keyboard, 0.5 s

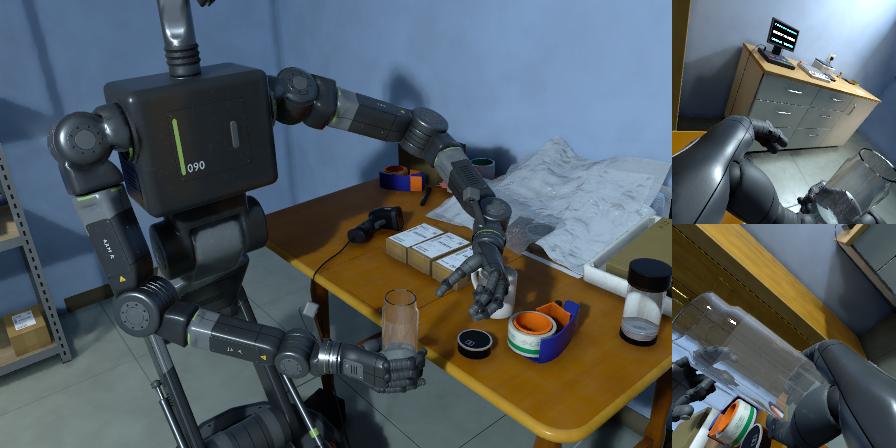R 102 651 835, 91 4 41, 41 0 -91, 22, tips 15 24 122, 20 66 123, 4 56 123, -12 60 120, -27 85 110. L 184 572 864, -75 47 -46, -49 7 87, 79, tips 15 1 125, 23 -94 125, 6 -94 125, -10 -40 66, -21 -39 59. Camera 725, -3 42 91, 100 7 0

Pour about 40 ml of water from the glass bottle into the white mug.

R> x15 L> a42 r3 w2 k8 q5 j18
